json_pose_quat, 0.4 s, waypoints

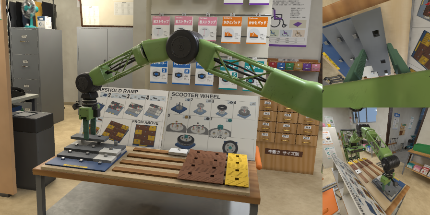R 1124 -171 76, 0 0 -100, 1 -100 0, 55. Base. Camera 491 1097 478, 23 -95 -19, -97 -24 3
{"arm": {"position": [1.124, -0.171, 0.076], "rotation": [0.001, 1.000, 0.005, 0.001], "gripper": 0.055}, "base": [0.000, 0.000, 0.000]}

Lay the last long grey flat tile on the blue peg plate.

{"arm": {"position": [1.124, -0.171, 0.056], "rotation": [-0.003, 1.000, 0.004, -0.002], "gripper": 0.046}}
